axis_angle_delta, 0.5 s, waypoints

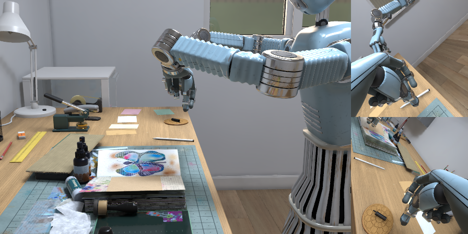R 542 -296 130, 0 0 -100, 71 71 0, 28, tips 16 67 126, 26 111 127, 7 111 127, -9 64 71, -21 61 63. L 535 84 146, -4 1 -100, 22 98 0, 21, tips 16 -70 128, 26 -108 127, 7 -108 127, -9 -63 71, -21 -61 63. Camera 635 1281 406, -5 -97 -24, -100 5 0

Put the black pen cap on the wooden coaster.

done
